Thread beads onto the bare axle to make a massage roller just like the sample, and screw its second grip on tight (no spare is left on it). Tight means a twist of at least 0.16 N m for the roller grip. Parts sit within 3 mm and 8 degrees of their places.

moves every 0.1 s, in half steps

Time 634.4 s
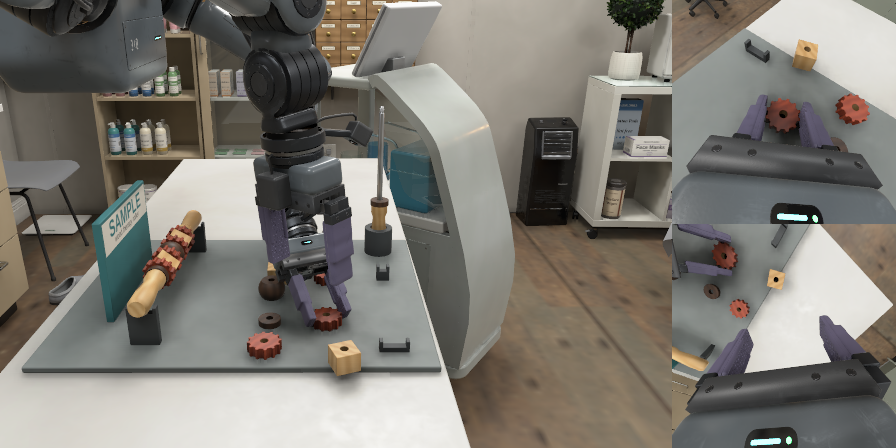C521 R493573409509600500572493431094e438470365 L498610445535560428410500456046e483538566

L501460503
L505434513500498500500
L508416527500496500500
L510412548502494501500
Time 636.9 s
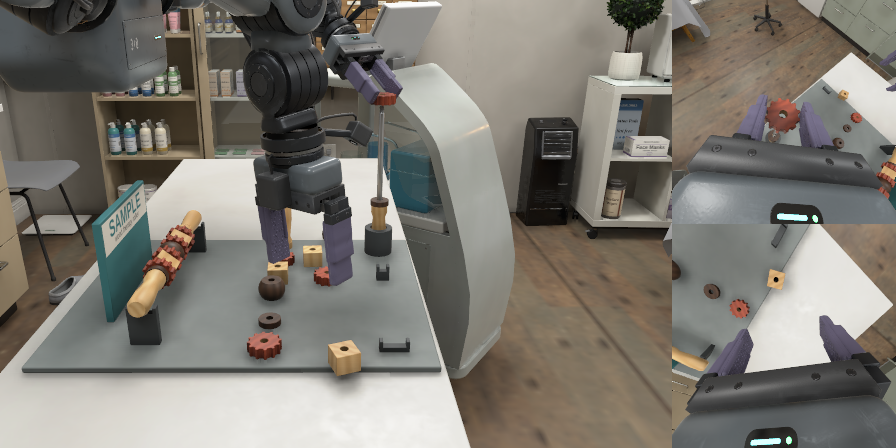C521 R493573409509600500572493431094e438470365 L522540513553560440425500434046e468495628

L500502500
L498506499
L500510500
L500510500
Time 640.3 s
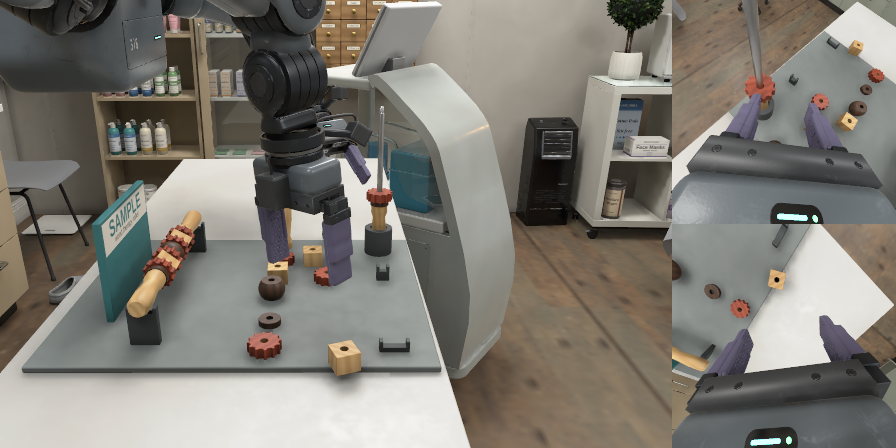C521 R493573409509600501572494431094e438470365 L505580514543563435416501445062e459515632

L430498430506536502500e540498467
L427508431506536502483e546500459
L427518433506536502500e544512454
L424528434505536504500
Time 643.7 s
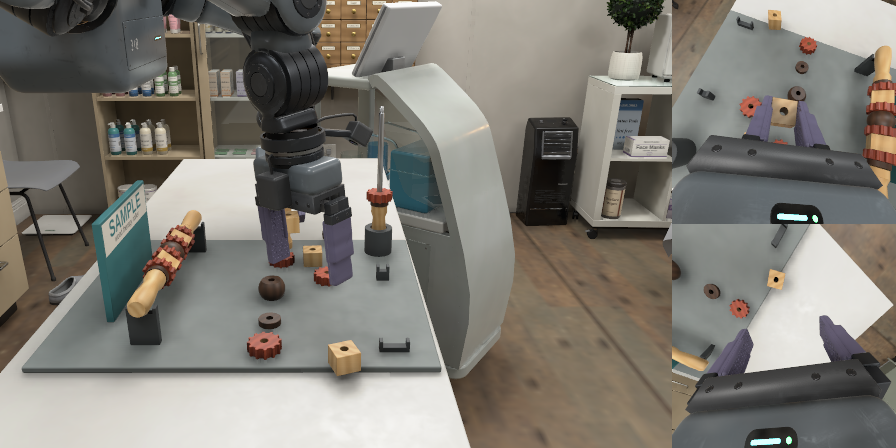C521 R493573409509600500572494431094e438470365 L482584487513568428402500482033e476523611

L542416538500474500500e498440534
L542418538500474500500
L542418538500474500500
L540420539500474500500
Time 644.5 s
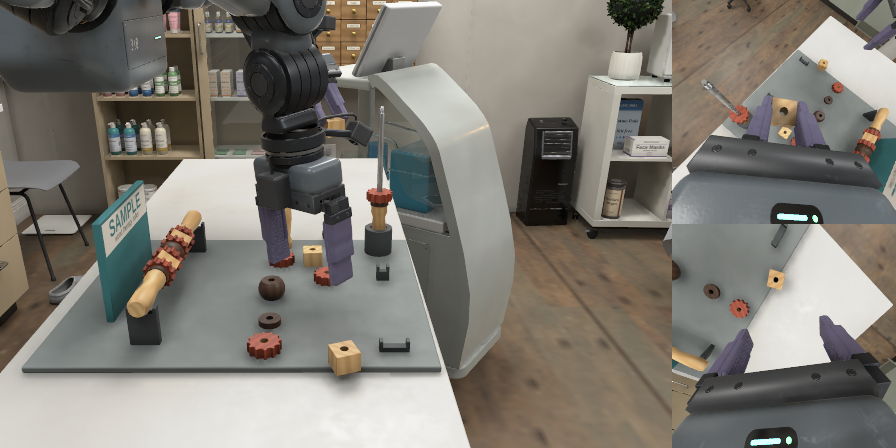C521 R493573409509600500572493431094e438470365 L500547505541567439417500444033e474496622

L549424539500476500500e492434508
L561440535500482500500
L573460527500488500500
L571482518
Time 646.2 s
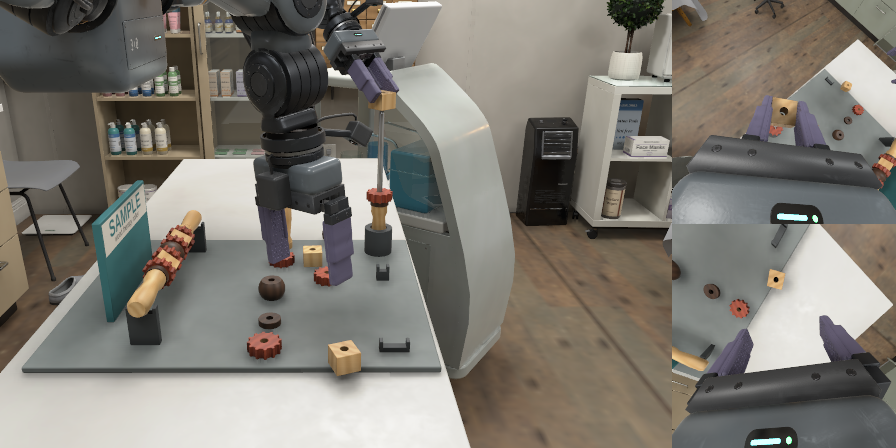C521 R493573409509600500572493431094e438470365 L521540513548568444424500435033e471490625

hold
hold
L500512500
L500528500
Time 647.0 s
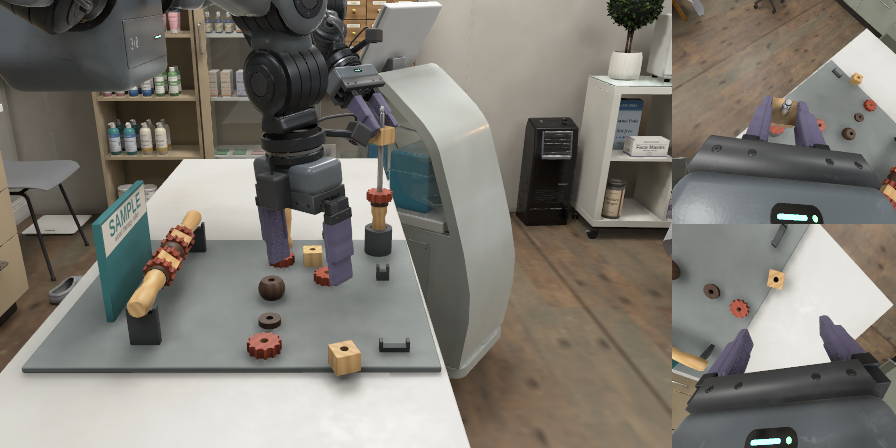C521 R493573409509600500572493431094e438469365 L521558513548568444424500435033e471498625

L500582500e496546500
L500578500e494544498
L499566502e494536498
L499552502
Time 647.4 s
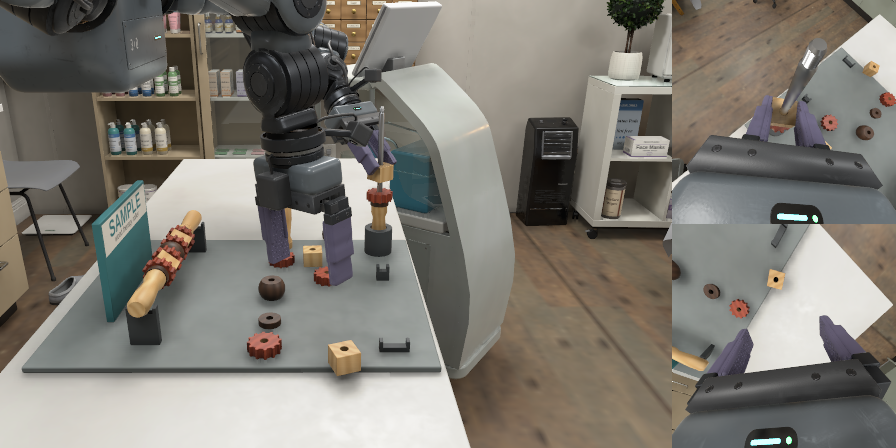C521 R493573409509600500572493431094e438470365 L521574513548568444424500435033e470508625

L500534500
L500520500500498500515
L500510500
hold
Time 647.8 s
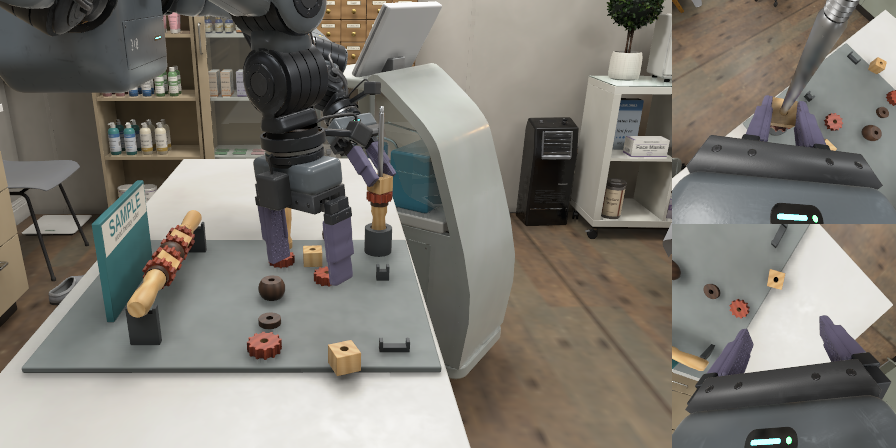C521 R493573409509600500572493431094e438470365 L521578513549568445425500434033e470511624

hold
hold
hold
hold
hold
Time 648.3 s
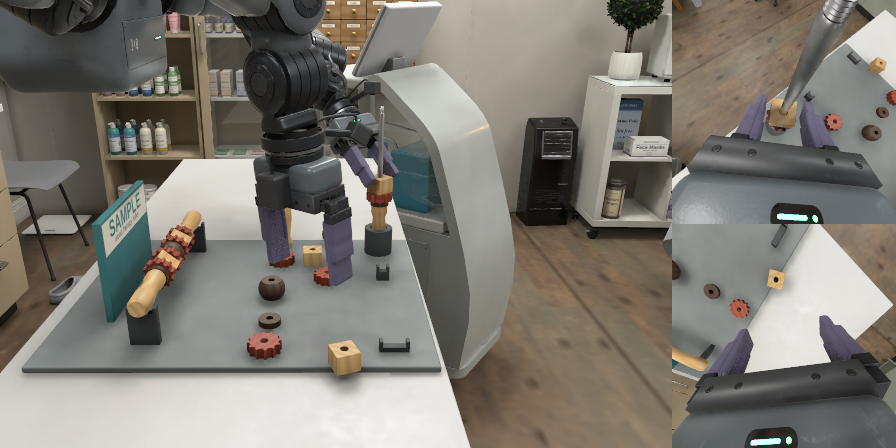C521 R493573409509600500572493431094e438470365 L521578513549568445425500434048e470511624

L490496513
L476492525500502500500
L452486529500504500500
L430482520500506500500
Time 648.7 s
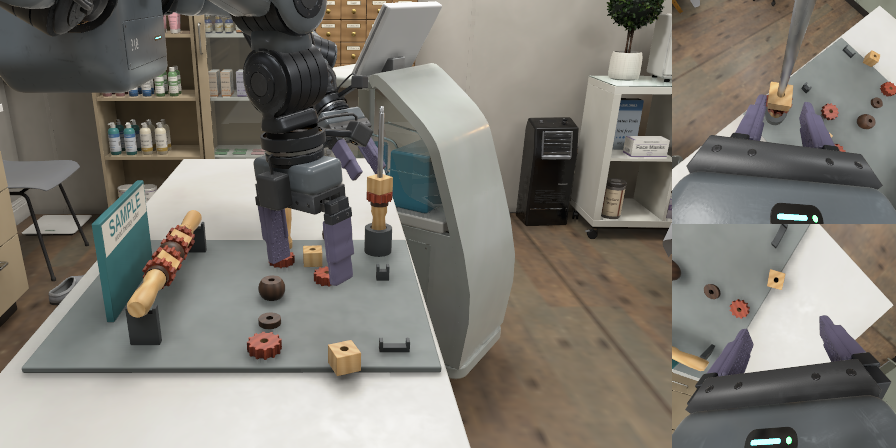C521 R493573409509600500572494431094e438470365 L514575518548568444424500435048e465510629

L425482483498510499500
L428486440498514499500
L434494417498514499500e547516453
L438500412498516499500e553518443
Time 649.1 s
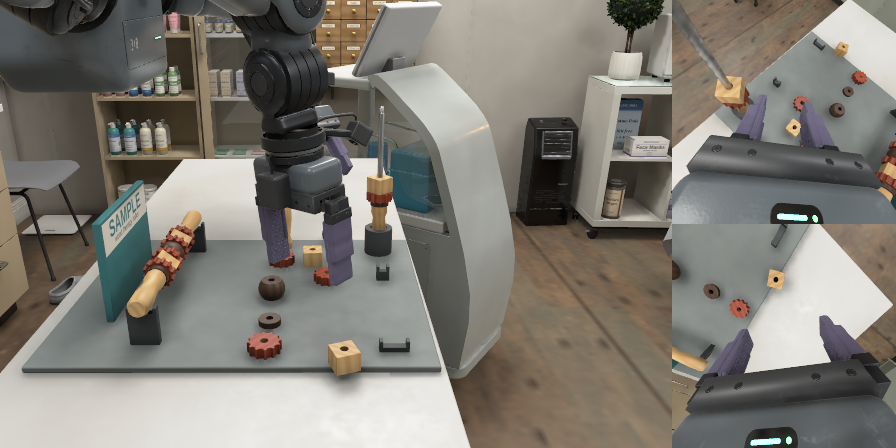C521 R493573409509600500572493431094e438470365 L498573505542567438417500444048e468512626

L443508410497516501500
L452514405497516501518
L462520403496516498500
L468524403496516498500
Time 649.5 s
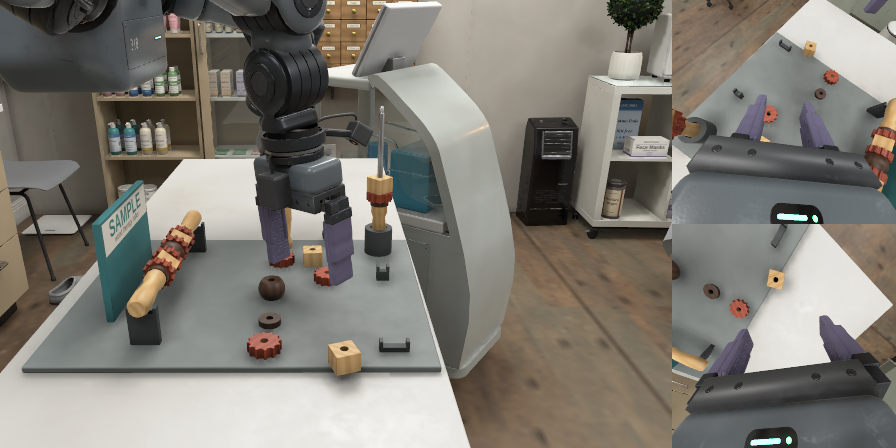C521 R493573409509600500572493431094e438470365 L488577484534565432411499454052e479519610

L472528403496516498500e533534414
L475530402496516498500
L475530402496516498500
L474530404496516498500
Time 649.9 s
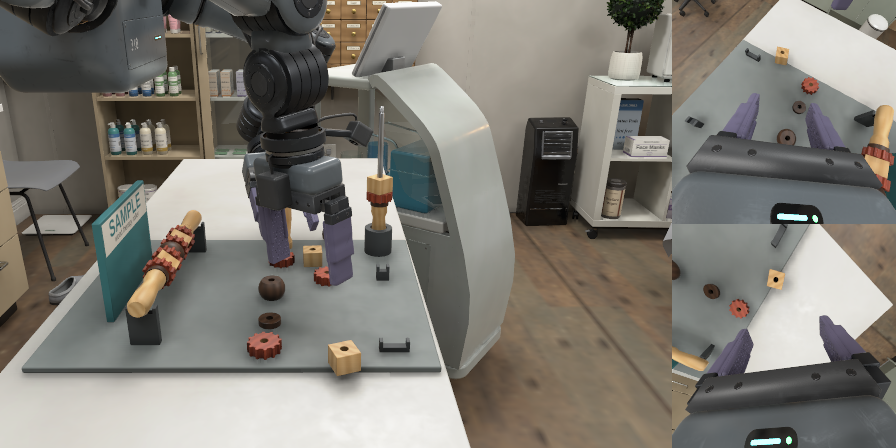C521 R493573409509600500572493431094e438470365 L482583462526563427406499466066e485527590

L476530405496514498500
L477530403496514498500
L478532405496516498500
L480534411498514499500
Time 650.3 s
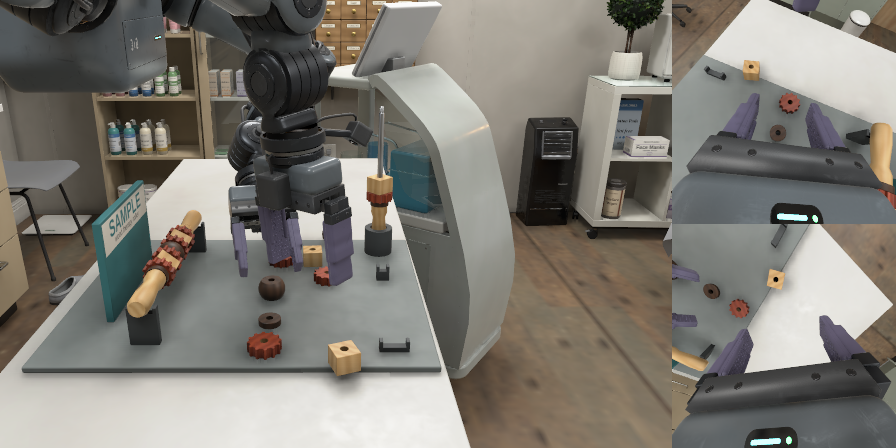C521 R493573409509600500572493431094e438470365 L477590440518561423403500477066e485534570

L485540430498510499500
L491540450498506499500
L499534473500504500500
L503524488
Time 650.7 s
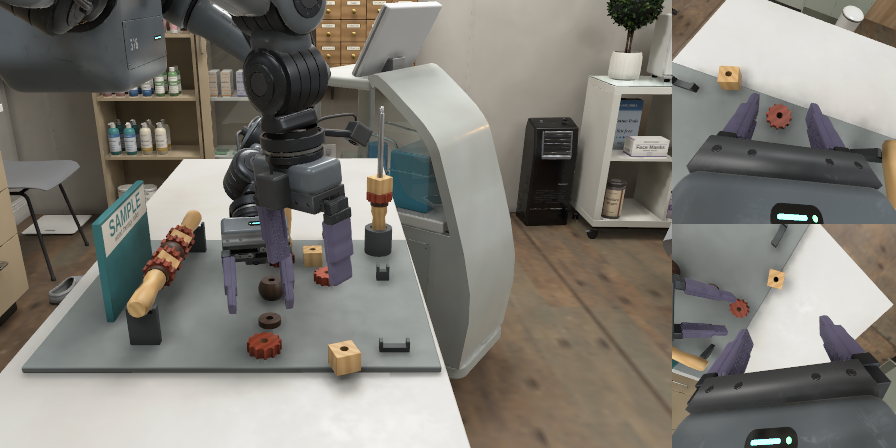C521 R493573409509600500572493431094e438470365 L476598430515560422402500481066e483538558

L503512497
hold
L499502502
hold
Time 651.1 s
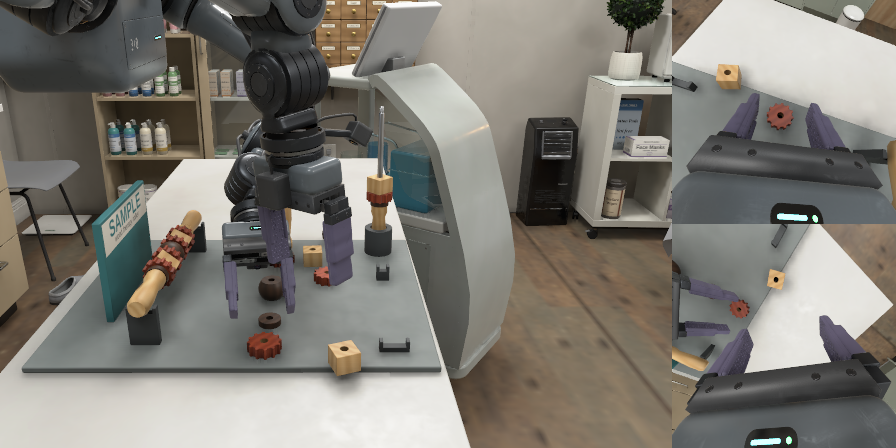C521 R493573409509600500572493431094e438470365 L476599430515560422402500481066e482538558

hold
hold
L501510498
L501524494
L500536489498500499500
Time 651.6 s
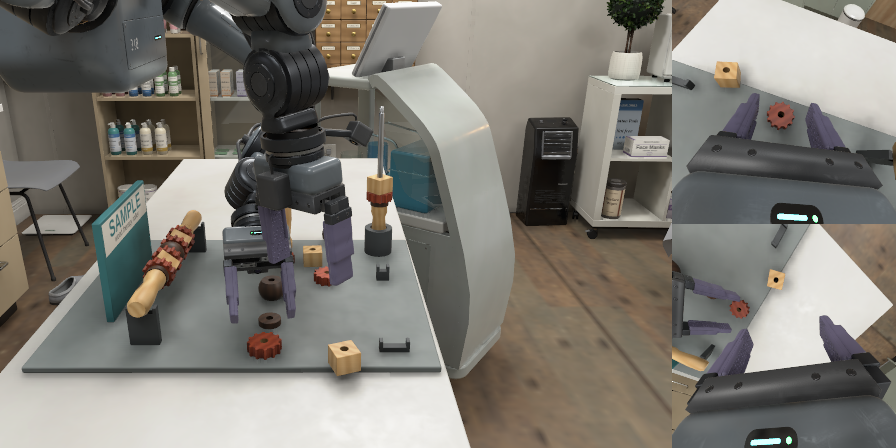C521 R493573409509600500572493431094e438470365 L476602430515561422402500481066e481540557

L501540487
L504536491
L502526494500500500460
L502514496500500500460
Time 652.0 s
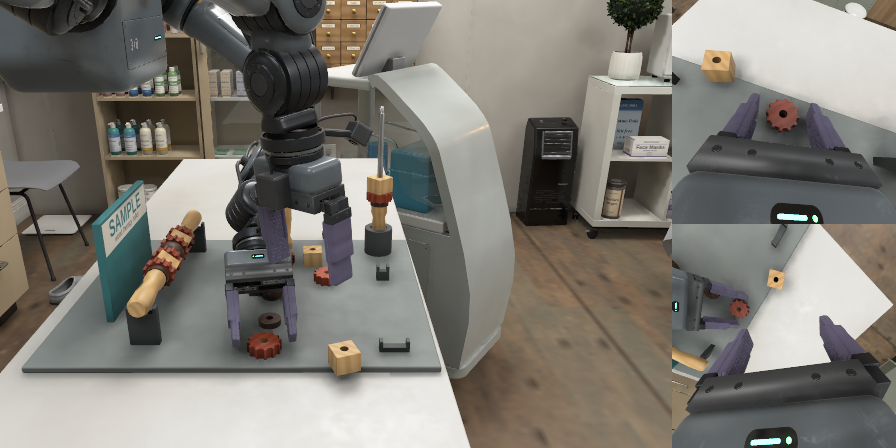C521 R493573409509600500572493431094e438470365 L476609427515560421402500481066e479543554

L501508498500500500460
L500504500500500500460
L499500502500500500460
L499500502500500500490
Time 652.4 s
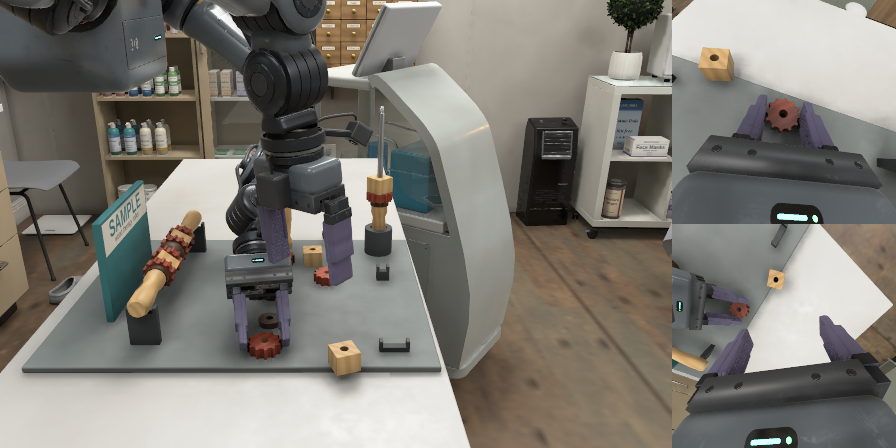C521 R493573409509600500572493431094e438470365 L476610427515560421402500481047e478543554

L500500500500500500490
L500500500500500500490
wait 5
L500484500
L501464503
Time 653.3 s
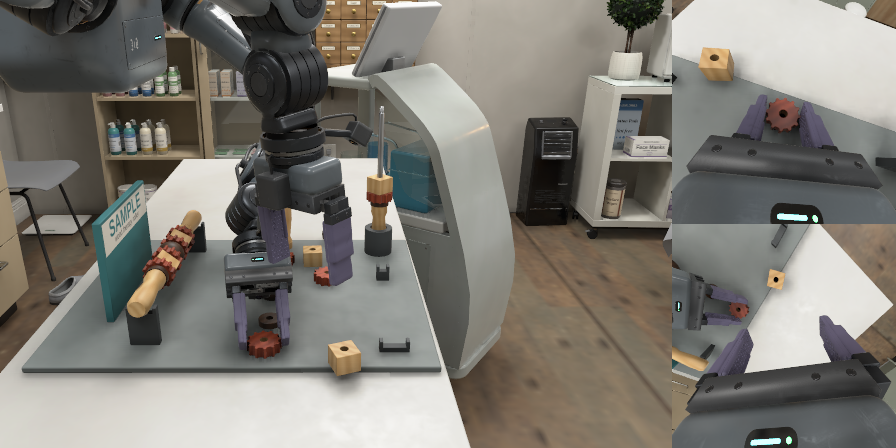C521 R493573409509600500572493431094e438470365 L476609427515560421402500481047e479543554

L508440512502496501500
L513420525500494500500
L520420548500490500500
L530430567500488500500
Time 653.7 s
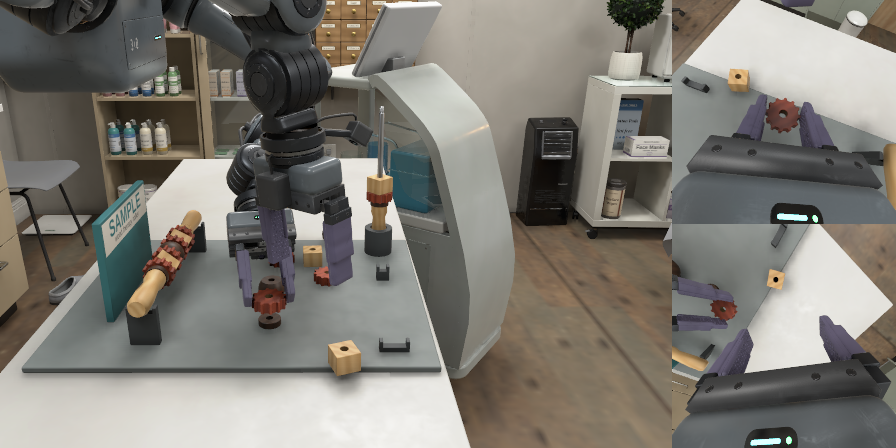C521 R493573409509600500572493431094e438470365 L479593433519560422403500476047e484536562

L533436575500486500500
L534438578500484500500
L534440576500484500500
L534440576500486500500
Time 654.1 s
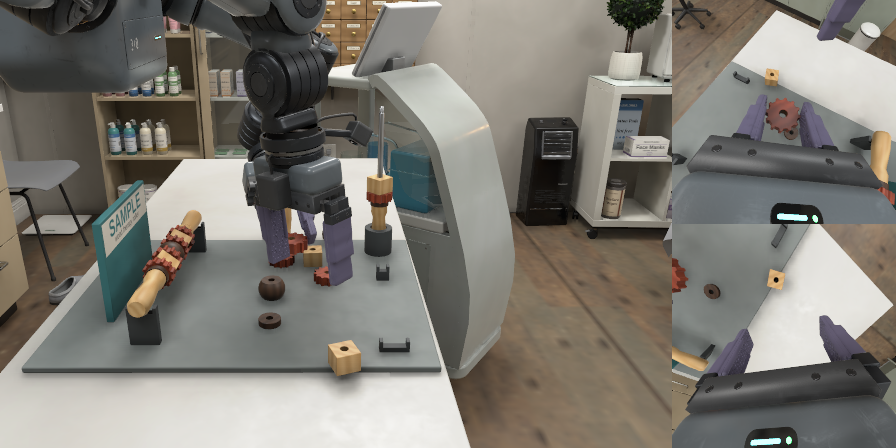C521 R493573409509600500572494431094e438470365 L486579451528560425406500465047e487529579

L534440578502486501500
L534440578502484501500
L536440579500484500500e497450566
L536440579500484500500
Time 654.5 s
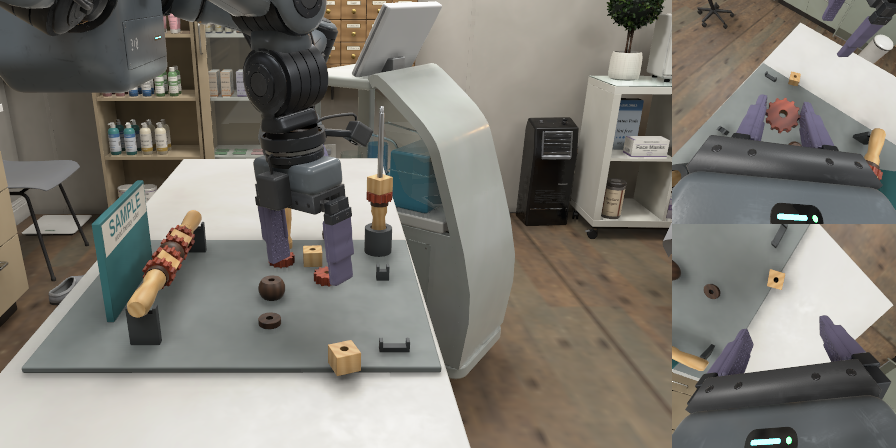C521 R493573409509600500572494431094e438470365 L494566468536560429411500455047e486520594

L536440579500484500500
L534440578500484500500
L534440578502484501500
L535440581502484501500
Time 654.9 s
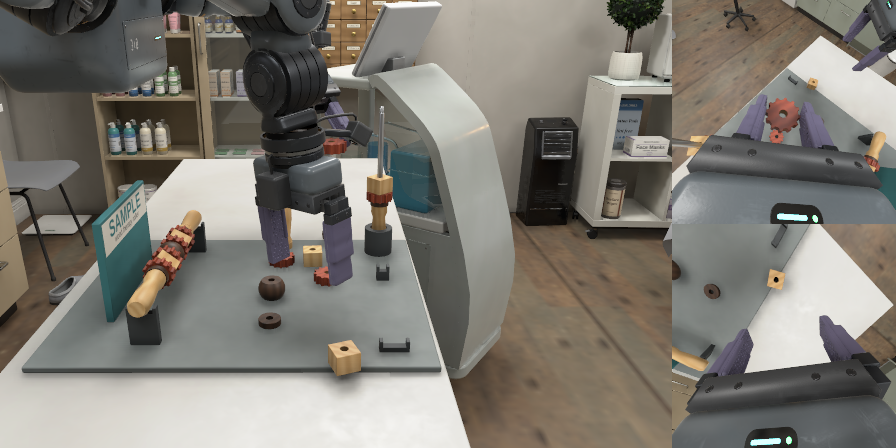C521 R493573409509600500572494431094e438470365 L501552486545560434417500444047e483508608

L537440580500484500500
L540442578500486500500
L548454575502488501500e460458557
L560470568501492503500e458470551
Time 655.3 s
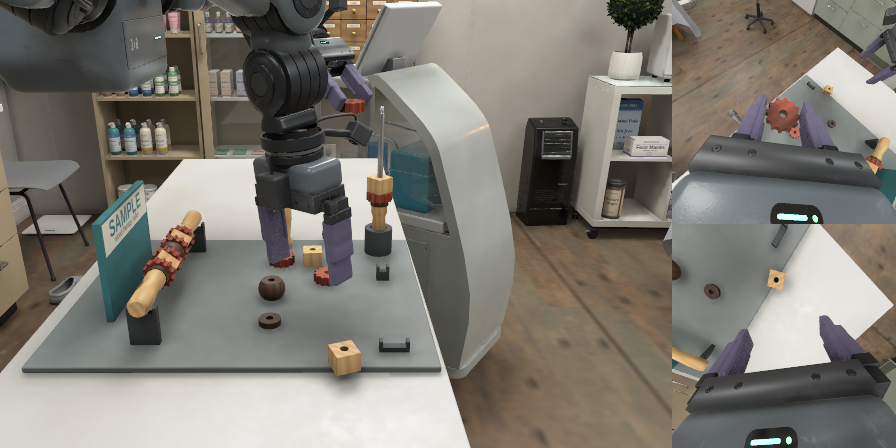C521 R493573409509600501572494431094e438470365 L510540503552560439423501436047e475498621

L564484554500496500500
L555496539
L534506521
L518512510
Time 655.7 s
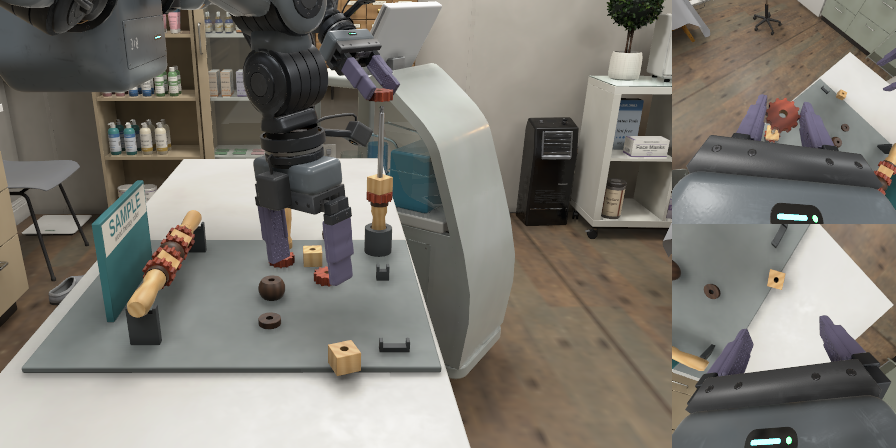C521 R493573409509600500572493431094e438470365 L521538512553560440424501435047e469498628

L505512504
hold
L500500500
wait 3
L500502500
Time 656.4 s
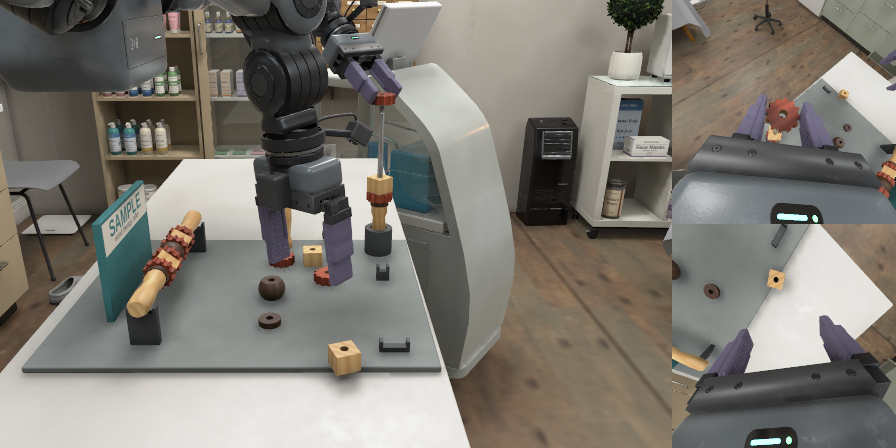C521 R493573409509600500572493431094e438470365 L522540513553560440424501434047e468498628

L500506500499498502500
L502510501
L502512501
L500508500
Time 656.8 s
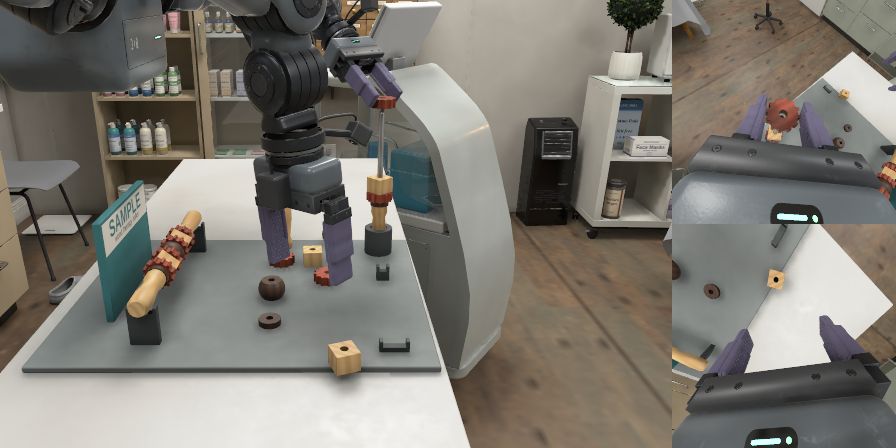C521 R493573409509600500572493431094e438470365 L522541513553560440425500434047e468500628

hold
hold
L500514500
L500532500
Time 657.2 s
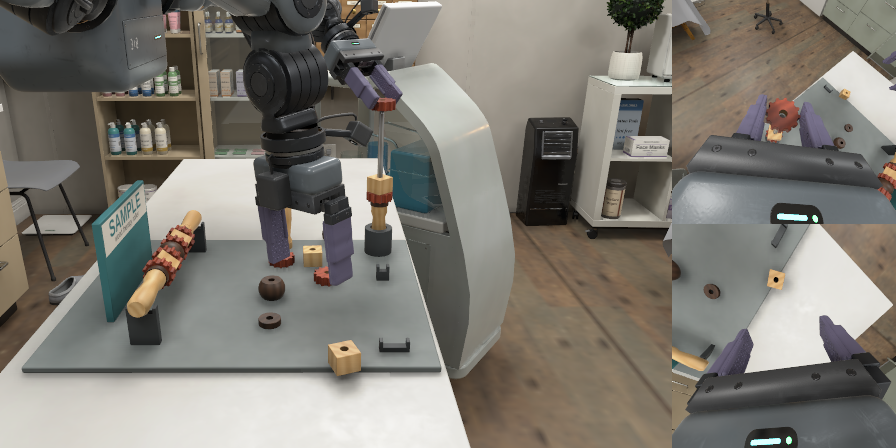C521 R493573409509600500572493431094e438470365 L522543513553561440425500434047e468500628

L498556499
L498574499
L500582500498500499500
L500584500
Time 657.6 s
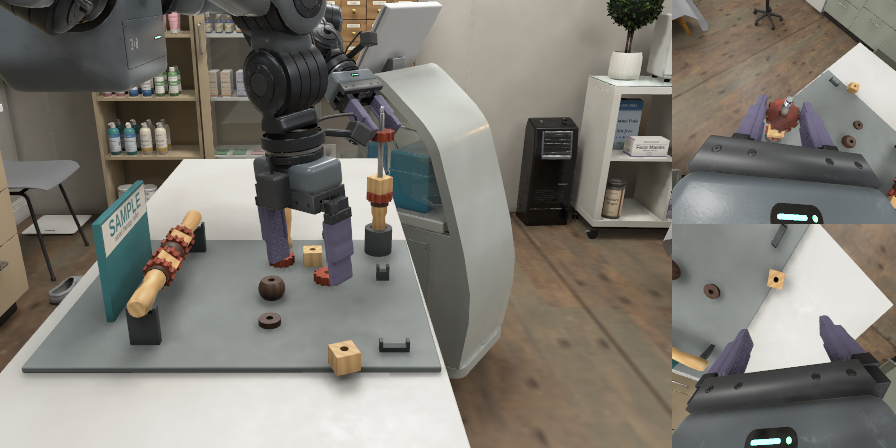C521 R493573409509600500572493431094e438470365 L522558513553560440425500434047e466510628

L499574502e489534500
L499558502
L502538501
L500524500500502500515
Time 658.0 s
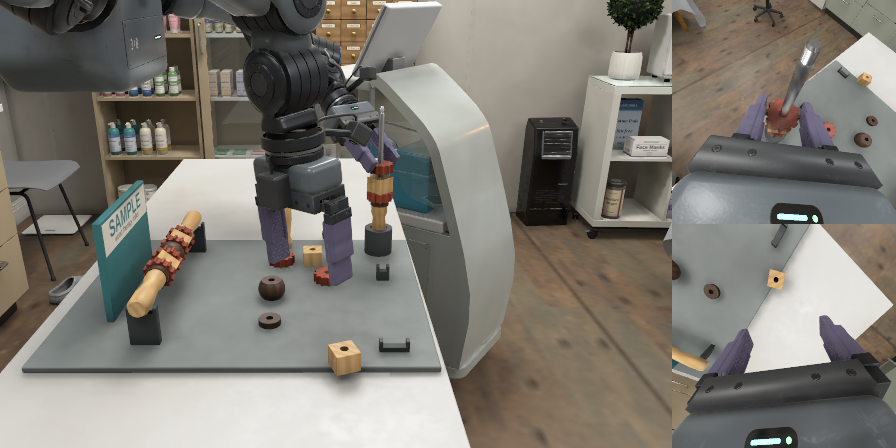C521 R493573409509600500572493431094e438470365 L522571513553560440425500434047e464516628

L500512500
hold
hold
hold
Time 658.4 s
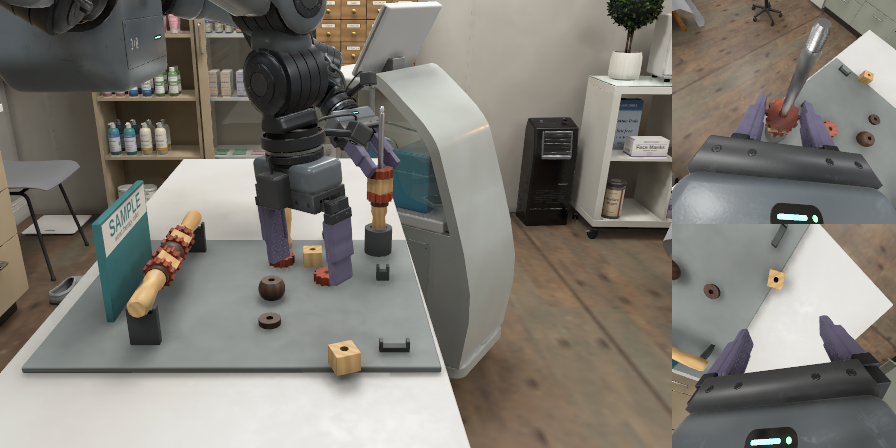C521 R493573409509600500572493431094e438470365 L522573513552560439424500435055e464517628

hold
hold
hold
L489496510
L476496525500498500500
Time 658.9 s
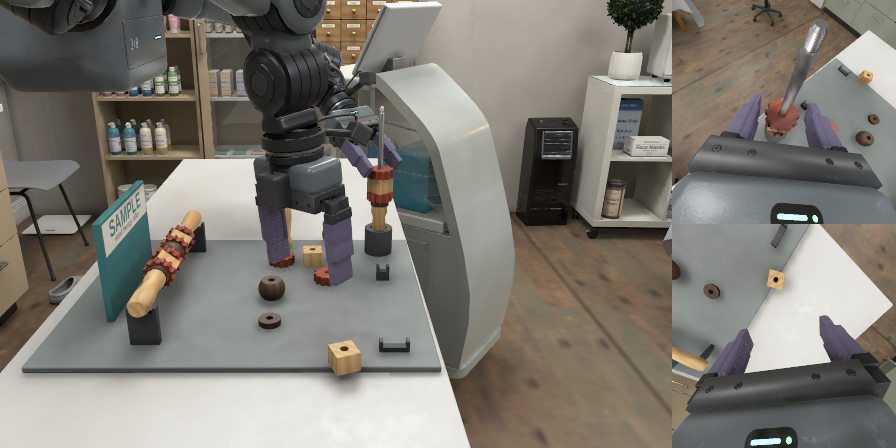C521 R493573409509600500572493431094e438470365 L521572513552560439424500435062e463516629

L459502543502496501500
L442512553502492501500
L436538546503484503500
L438566532503478503500
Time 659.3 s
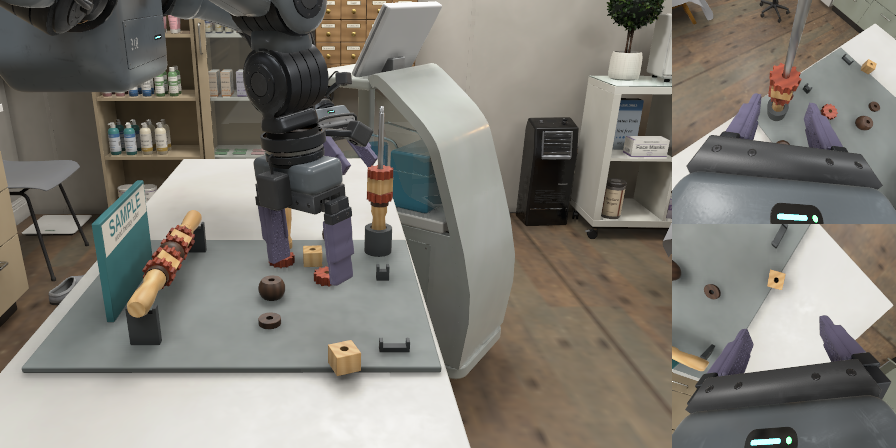C521 R493573409509600501572494431094e438470365 L510576524556562444429500429062e452517636

L443576521503476503500
L447578521503476503500
L463570514503482503500
L482560507504488502500e496538483
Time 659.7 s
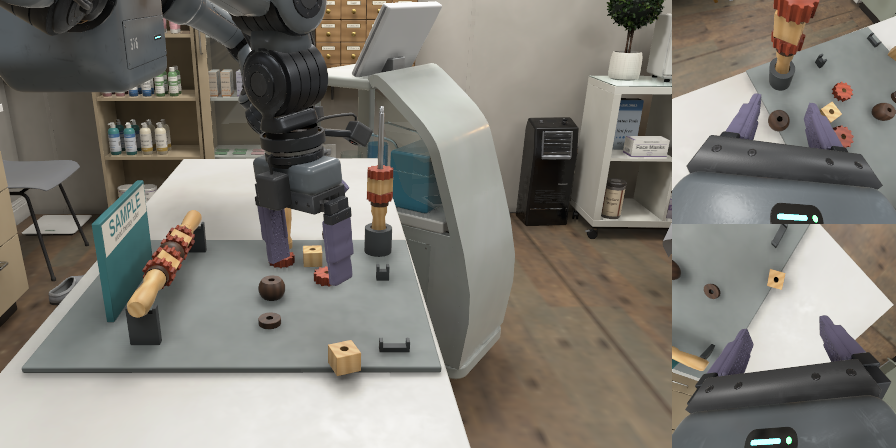C521 R493573409509600500572494431094e438470365 L498592528562565455442499419062e445528636

L496542498
L502526496500498500500
L503512499
hold
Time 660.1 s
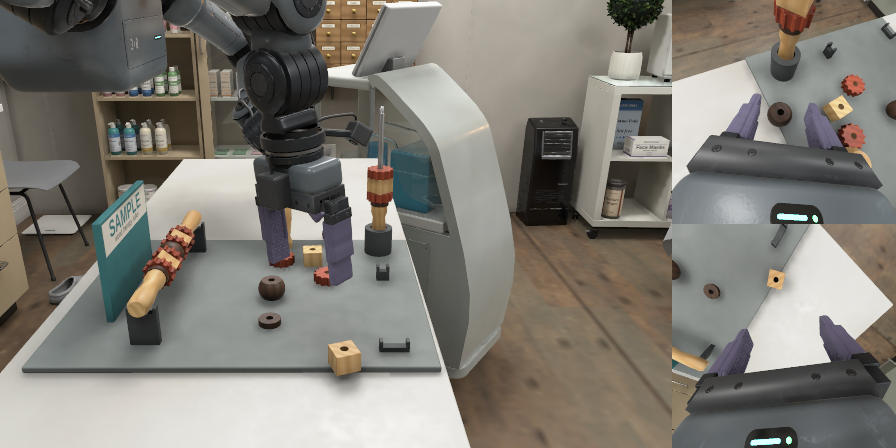C521 R493573409509600500572493431094e438470365 L498599528563565458444500417062e446531633

hold
L500500500
L500502500
L503512499
L506522496
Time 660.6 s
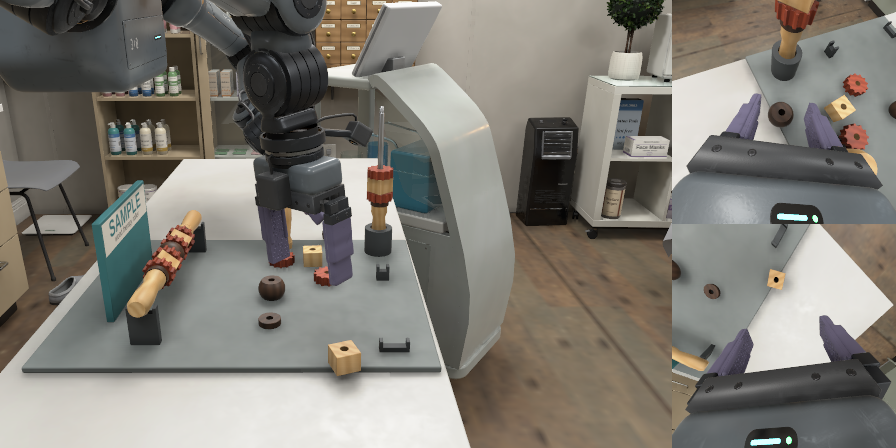C521 R493573409509600500572493431094e438470365 L499601528563565458444500417062e446532633

L507534494
L508542492
L507536494
L506524496498500499460
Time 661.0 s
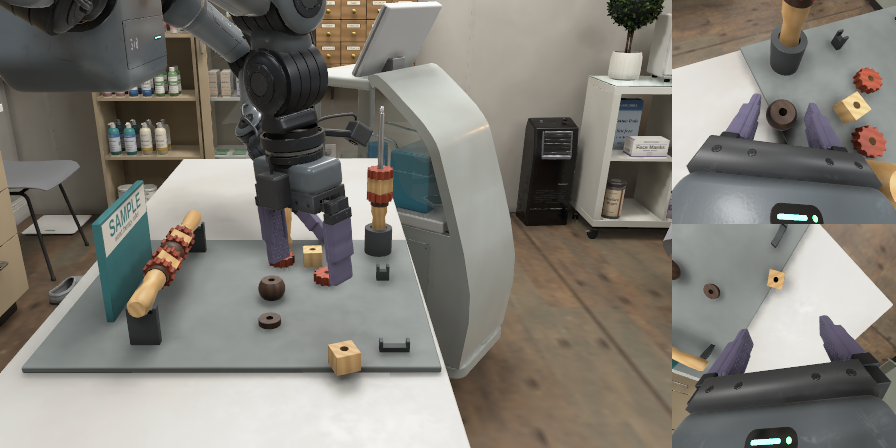C521 R493573409509600500572493431094e438470365 L500609526563565457444500417062e447536630

L504516500500500500460
L503508499500500500460
hold
L500500500500500500460
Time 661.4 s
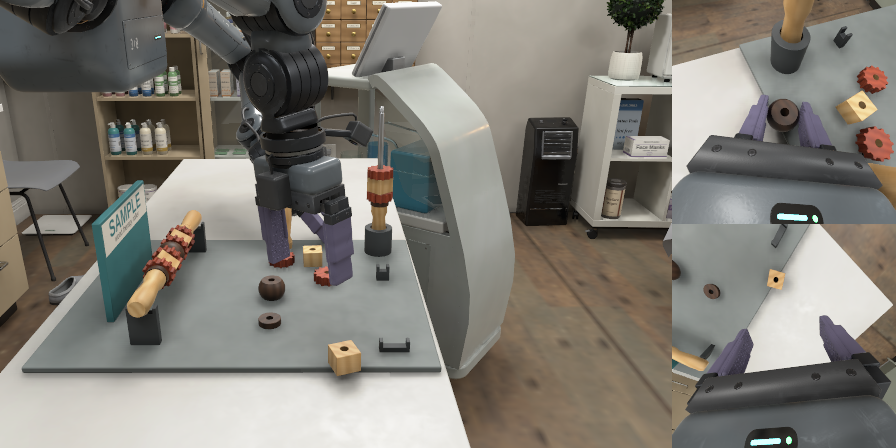C521 R493573409509600500572493431094e438470365 L501610526563564457444500417043e447537629

L498500499500500500460
L500500500500500500490
L500500500500500500490
L500500500500500500490
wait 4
L500486500
